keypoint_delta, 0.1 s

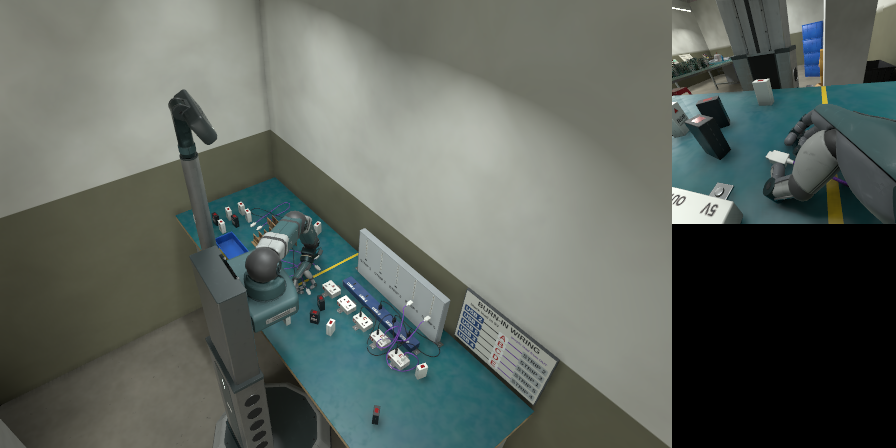R -109 1614 1427, 39 64 -66, -86 0 -51, 19, tips 17 23 107, 17 70 108, 6 44 74. Base. Camera 1617, 1 65 76, 100 -1 0

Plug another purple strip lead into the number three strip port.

R500506500504500503496500498t500500499i500500500m500500500 B500500500
